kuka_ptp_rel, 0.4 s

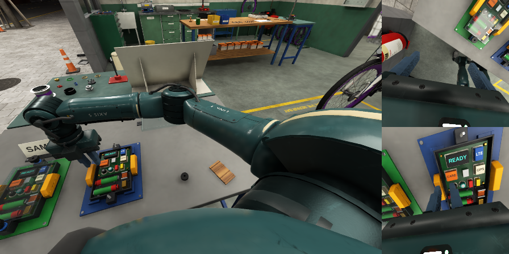R joints 79 -1 -82 66 -103 93 86, 496 60 70, 0 0 -100, -35 -94 0, 20. L joints -24 119 26 97 116 -85 19, 421 417 237, 0 0 -100, 0 -100 0, 110. Torso joints 398. Base. Head -37 44. Camera 95 -48 479, 58 -43 -69, -60 -80 0

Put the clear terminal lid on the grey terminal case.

R: PTP_REL {A1 0.57, A2 12.40, A3 1.31, A4 2.39, A5 1.55, A6 -0.15, A7 -9.28}
R: GRIP(27.7)
L: PTP_REL {A1 0.07, A2 -0.11, A3 -0.05, A4 0.01, A5 -0.05, A6 -0.02, A7 -0.06}
